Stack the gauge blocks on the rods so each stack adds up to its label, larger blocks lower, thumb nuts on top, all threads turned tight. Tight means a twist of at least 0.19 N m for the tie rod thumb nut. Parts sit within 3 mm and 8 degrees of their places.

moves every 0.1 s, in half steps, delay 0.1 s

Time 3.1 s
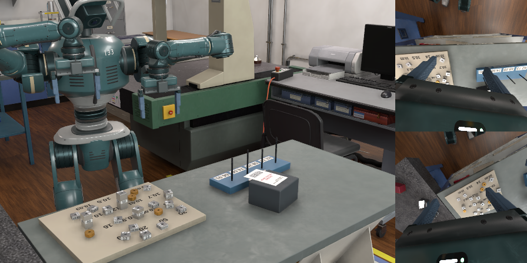C519 R408591593500600500593500537110e334547594 L468614624500600500593500538110e521564677

hold
R500506500 L500506500
R500520500e500518500 L500520500e500518500
R500534500e500534500 L500534500e500534500
R500536500e500540500 L500536500e500540500
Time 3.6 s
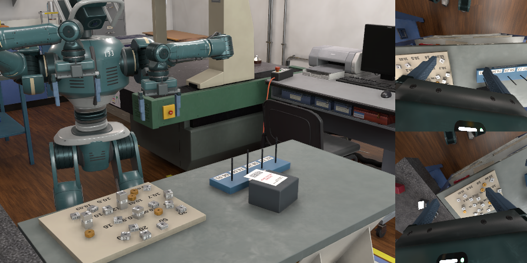C519 R408594593500600500593500537110e334549593 L468618624500600500593500538110e521565677

R500528500e500532502 L500528500e500532500
R500514500 L500514500
hold
L500500500
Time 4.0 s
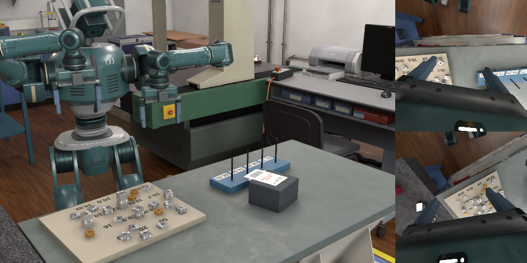C519 R408599593500600500593500537110e334556594 L468622624500600500593500538110e521572677

hold
hold
hold
B501502503
B503505508
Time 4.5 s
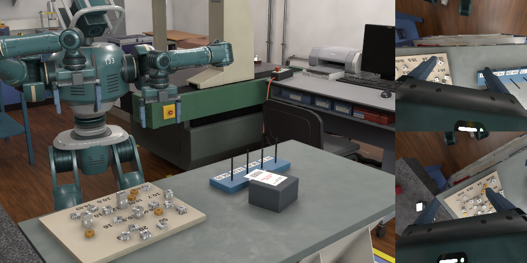C519 R408599593500600500593500537110e334555594 L468622624500600500593500538110e521572677

B505510515
B507514521
B509518527
B510522532
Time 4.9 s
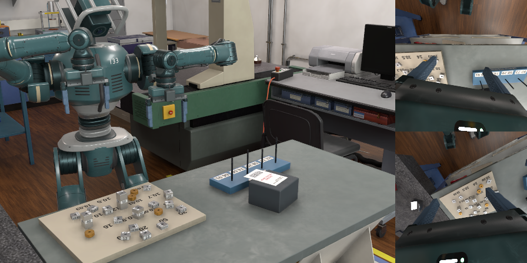C519 R417599593501600500591500541110e343555591 L475622627500600500591500542110e526572682

B512526537
B513529542
R502500500 B514531546
B515533550
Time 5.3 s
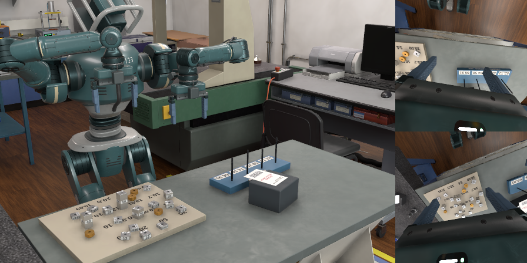C519 R441599596501600500586500551110e367555586 L495622636500600500586500551110e539572697

B516535553
B517537555
B517538556
B518538556
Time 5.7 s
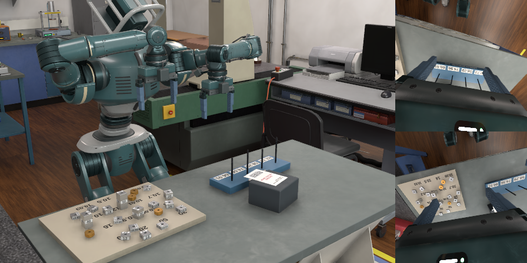C519 R473599604500600500577500564110e402555583 L520622653500600500576500565110e554572720

B517538556
B517538556
B517537555
B516535552
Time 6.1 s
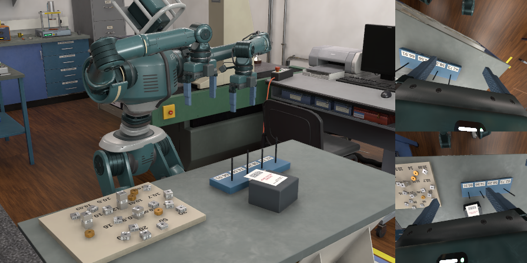C519 R506599619500600500565500576110e440555586 L544622675500600500564500577110e566572747

B515533549
B514531546
B513529542
B512525537
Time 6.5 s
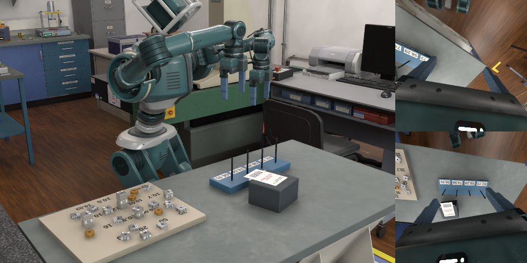C519 R533599638500600500552500585110e473555594 L562622698500600500552500586110e573572773

B510521532
B509518526
B507514521
B505509515
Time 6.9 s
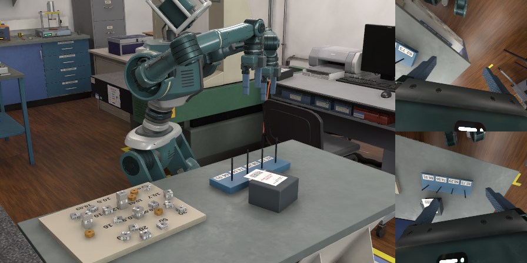C519 R549599652500600500543500590110e494555602 L572622715500600500543500590110e575572790

B503505508
hold
hold
hold
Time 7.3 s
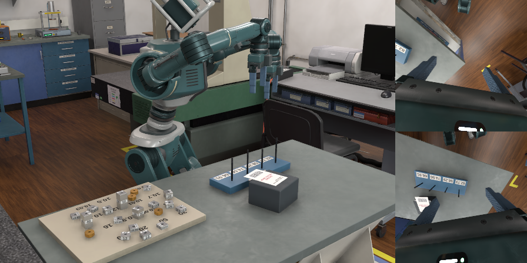C519 R554599656501600500541500591110e500555605 L575622720500600500540500592110e575572795

hold
hold
R492504490500506500460
R478510476500514502460
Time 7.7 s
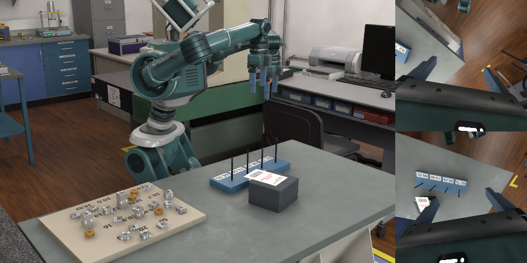C519 R553599656501600500541500591110e499555605 L575622720500600500540500592110e575572795

R461518455500524502460
R447526438500530500460
R437530428500532500460
R434530425498532500460e410526455
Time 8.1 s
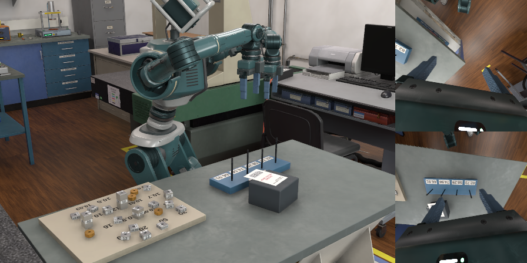C519 R544604645500600500558500582078e490559598 L575622720500600500540500592110e575572795

R434530425498532500463e407528461
R434530425500532500500e404538466
R432532423500534500500e402546473
R432532423498534502500e404544483
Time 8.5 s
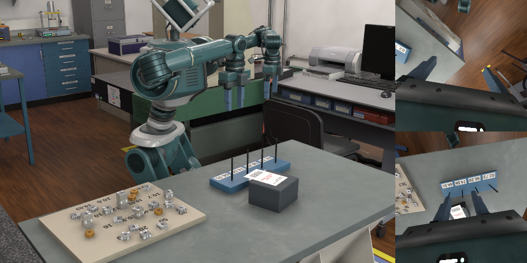C519 R529611628501600500576499565042e469566589 L575622720500600500540500592110e575572795

R433530423498532502500
R434530425498532500500
R432530423498532500500
R433530423500532500500
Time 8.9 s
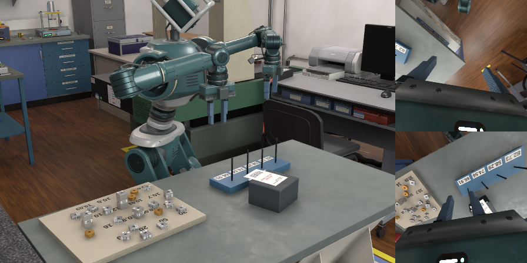C519 R514618612500600500590500544037e448577586 L575622720500600500540500592110e575572795

R433530423500532500500
R433530423498532502500
R434532425498532502500
R434532425498532500500
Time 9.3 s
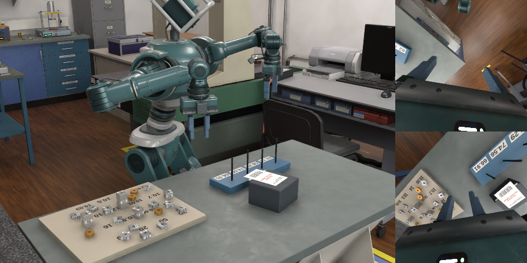C519 R499625595500600500598500521037e429589591 L575622720500600500540500592110e575572795

R433530423498532500500e444540533
R433530423498532500500
R434532425500532500500
R434530425500532500500e465504526
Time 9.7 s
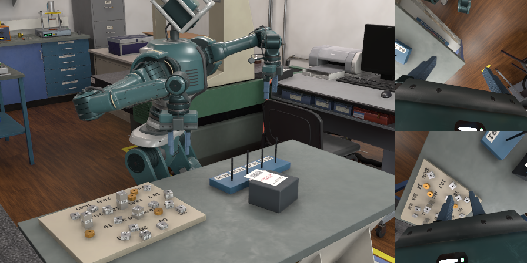C519 R484632578500600500600500496037e416597598 L575622720500600500540500592110e575572795

R433530423498532500500e470502523
R433532423498532500500e481506517
R436534424498532500500e485506514
R436534426498532500500e492504508
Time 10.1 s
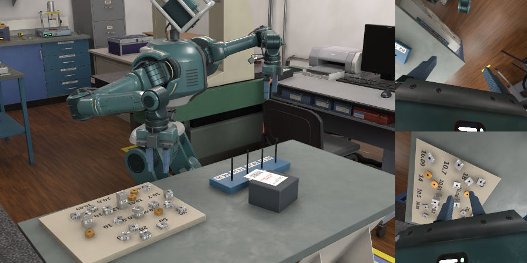C519 R469639561500600501596500472037e409598603 L575622720500600500540500592110e575572795

R444534435498532500500e497500503
R456532448500532500500e500502500
R472526467498524500500
R488520482498516500500
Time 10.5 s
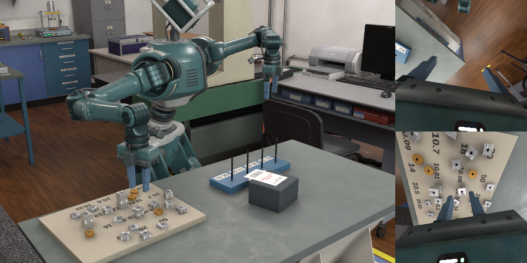C519 R457647548500600501586500449037e408599604 L575623720500600500540500592110e575572795

R495512495
hold
R500500500
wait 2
R502508500
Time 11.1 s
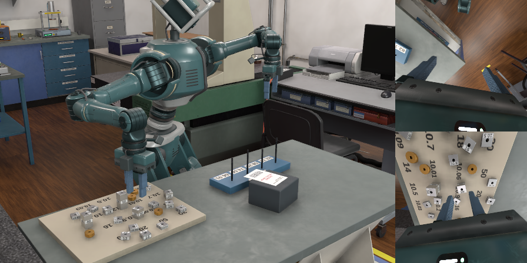C519 R456649547500600500584500446037e408599604 L575622720500600500540500592110e575572795

R502520500500502500500
R502538498
R502552498
R500552500e502506500
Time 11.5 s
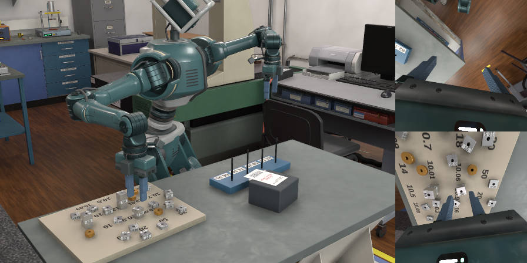C519 R457653547500600500583500445037e408599604 L575622720500600500540500592110e575572795

R500544500e500508502
R500530500
R500518500500502500480
R500508500
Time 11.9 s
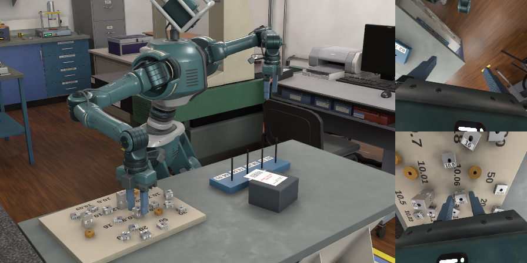C519 R457663547500600500583500445037e409600604 L575622720500600500540500592110e575572795

R500504500
hold
hold
hold
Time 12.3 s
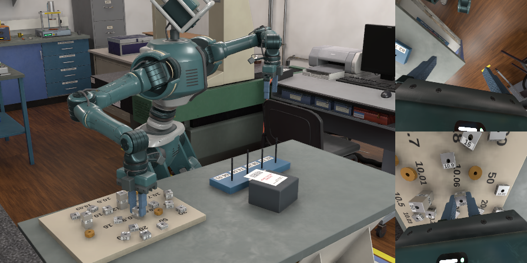C519 R457664547500600500583500444024e409599604 L575622720500600500540500592110e575572795

hold
R502488500500500500504
R505472503
R518448514
R533432527e500500500
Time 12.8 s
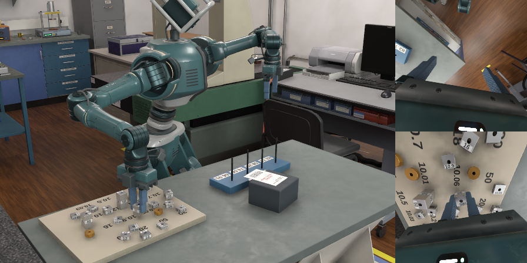C519 R457660547500600500583500444024e409599604 L575622720500600500540500592110e575572795

R550434540e507500494
R564444549500504500500e512494489
R574454555500506500500e519492483
R575464561502508500500e522490481
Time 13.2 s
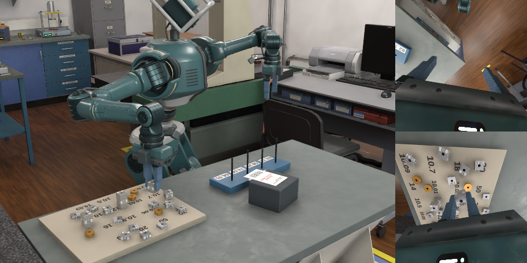C519 R469647557500600500582500442024e410598603 L575622720500600500540500592110e575572795

R578468563502508500500e528488477
R578470563500508500500
R579472560500508498500
R577474561502508500500
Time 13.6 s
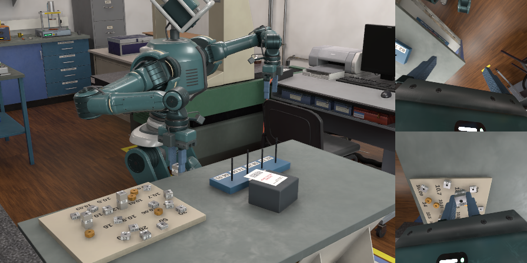C519 R487639570500600499578500438024e416596597 L575622720500600500540500592110e575571795

R578472563502508500500
R578470563500508498500
R578470563500508498500
R580472562500508500500
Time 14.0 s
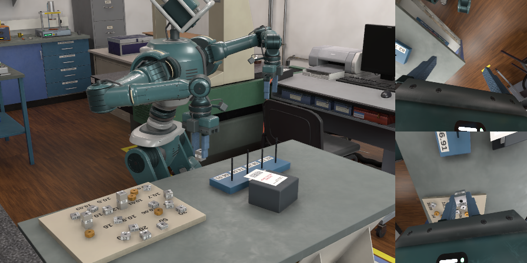C519 R504633583500600499574500433024e428589591 L575622720500600500540500592110e575572795

R579474560502508500500
R577476561502508500500
R568482555500508500500e570464491
R555490545500508498500
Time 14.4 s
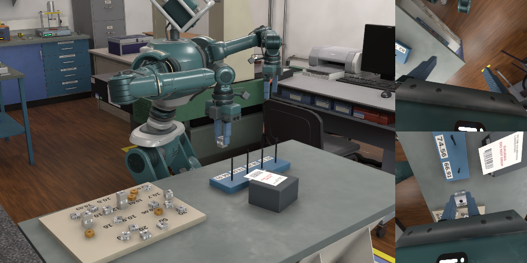C519 R521628597499600500570501429024e446581586 L575622720500600500540500592110e575572795

R537500529500506498500
R520508516
R508506506502502500500
hold
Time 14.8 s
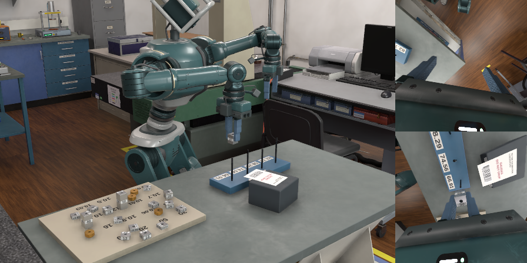C519 R528628602500600500567500426024e455577585 L575622720500600500540500592110e575572795

hold
hold
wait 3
R498510500
R498522500
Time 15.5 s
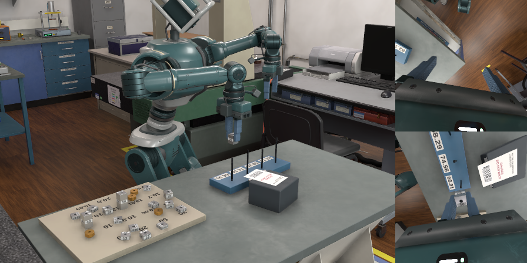C519 R528628602500600500567500426024e455577585 L575622720500600500540500592110e575572795

R498536500
R498546500
R498544500
R498534500
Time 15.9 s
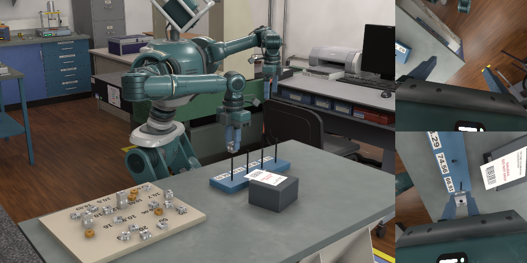C519 R528637602500600500567501426024e455579585 L575622720500600500540500592110e575572795

R500522500
R500512500
R500506500
hold
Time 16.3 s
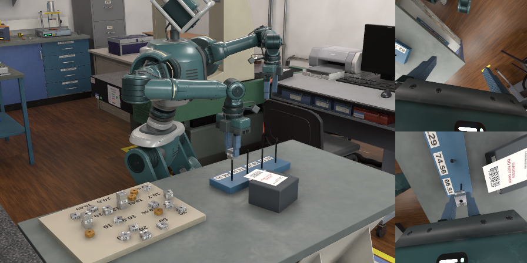C519 R527641602500600500567500426024e455581585 L575622720500600500540500592110e575572795

hold
hold
R500508500
R500522500
R500538502
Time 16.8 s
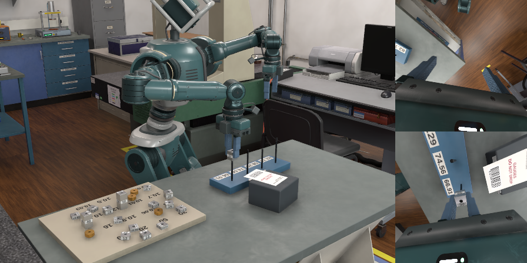C519 R528643602500600500567500426024e455581585 L575622720500600500540500592110e575572795

R500552502
R500556500e510506500
R500552500
R500544500
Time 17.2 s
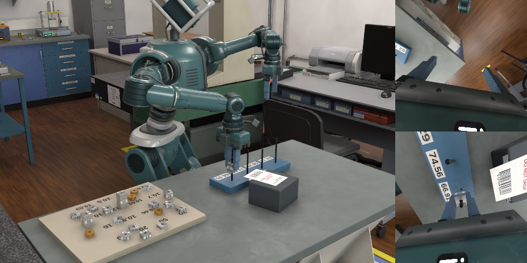C519 R528654602500600500567500426024e457583585 L575622720500600500540500592110e575572795

R498536502
R500522500
R500512500
hold
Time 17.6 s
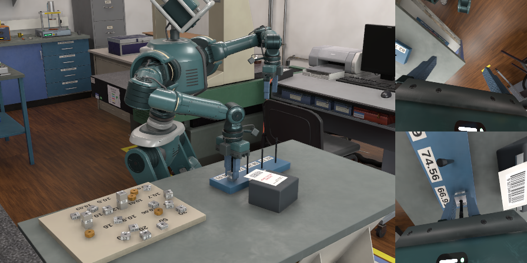C519 R528661602500600500567500426024e458585585 L575622720500600500540500592110e575572795

hold
hold
R500500500
R500502500
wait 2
R500502500500502500512
R500500500
hold
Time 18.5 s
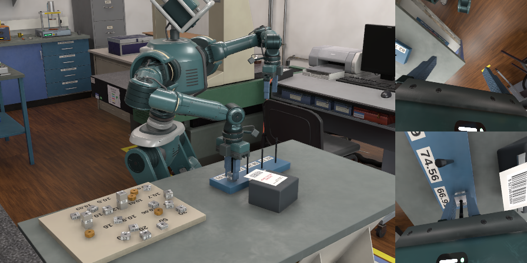C519 R528661602500600500566500425026e458585585 L575622720500600500540500592110e575572795

hold
hold
hold
R498488498
R493474495
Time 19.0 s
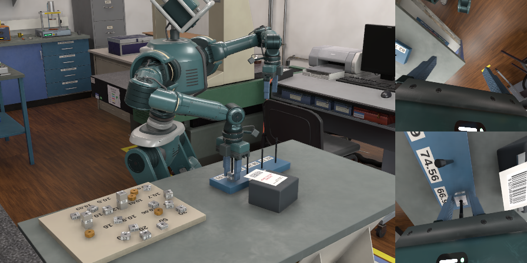C519 R528661602500600500566500425036e458585585 L575622720500600500540500592110e575572795

R475466479
R452466458
R432476444500504500500
R424486435500510500500
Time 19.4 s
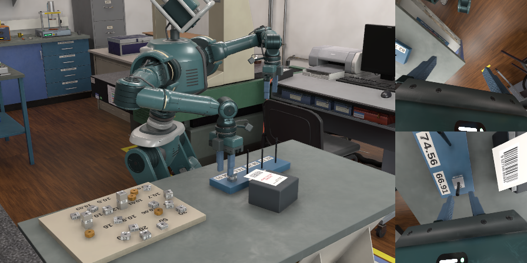C519 R520654596500600500566500425036e450585585 L575622720500600500540500592110e575572795

R422494434500518500500
R419498432498524500500
R419502432498526502500
R422502434500526502500e438526532
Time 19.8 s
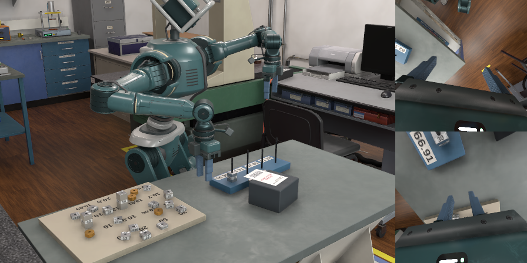C519 R502653582500600500554500416036e430589590 L575622720500600500540500592110e575572795

R422504434500524500500e441526532
R424506435498524500500
R430510442498526502500
R444512453500524500500
